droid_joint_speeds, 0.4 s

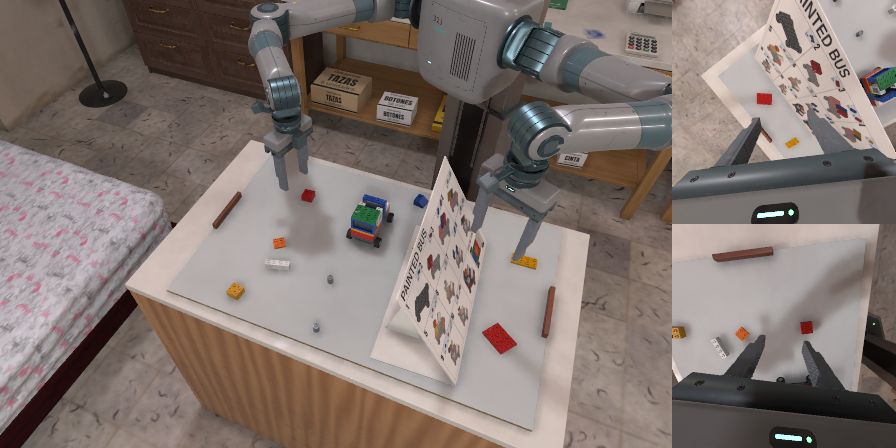R joints 91 19 -90 84 -89 91 144, 664 -57 1007, 0 0 -100, -98 -19 0, 69. L joints 124 64 -111 93 -75 98 27, 573 487 1159, 0 0 -100, 0 -100 0, 86. Torso joints 737. Base. Camera 1184 730 1876, -43 -51 -75, -75 66 -2

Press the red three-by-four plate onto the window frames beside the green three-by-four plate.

[0.00, 0.00, 0.00, 0.00, 0.00, 0.00, 0.00, 0.46, -0.26, 0.19, -0.11, -0.06, -0.18, -0.30, -0.48, 0.33, -0.001, 0.000, 0.000, 0.000]
